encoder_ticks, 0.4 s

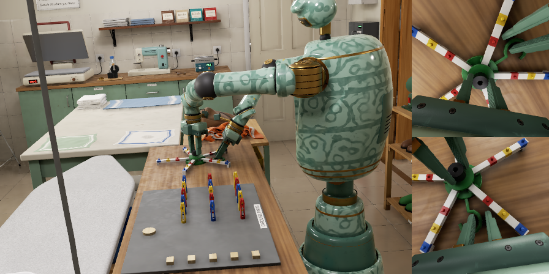R joints 89 11 -116 99 -155 63 -116, 482 39 17, 47 28 -84, 51 -86 0, 21. L joints 95 16 -110 70 120 -84 149, 550 106 48, 0 1 -100, -95 31 0, 29. Torso joints 367. Base. Camera -384 1638 598, 48 -84 -27, -87 -48 -7
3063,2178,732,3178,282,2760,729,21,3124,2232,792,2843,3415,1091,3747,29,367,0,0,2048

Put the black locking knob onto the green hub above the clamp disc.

3063,2176,732,3176,282,2761,730,21,3120,2236,799,2849,3406,1091,3712,0,367,0,0,2048
